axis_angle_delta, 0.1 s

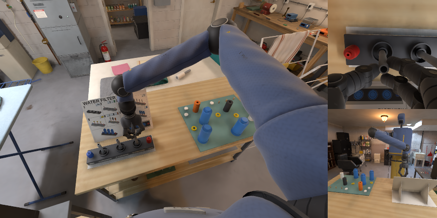R 606 88 154, 0 2 -100, -9 100 2, 4, tips 0 -15 177, 15 16 179, -15 8 177. Head -9 48. Camera 137 -16 879, 66 -11 -74, -16 -99 0

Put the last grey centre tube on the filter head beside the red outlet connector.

position: 0.0 0.0 -0.6; rotation: 0.61 -0.76 -0.20 0.1; gripper: 0.0; thumb: 0.0 0.4 -0.1; index: 0.0 -0.6 -0.2; middle: 0.0 0.0 0.0
head: 0.1 -0.1
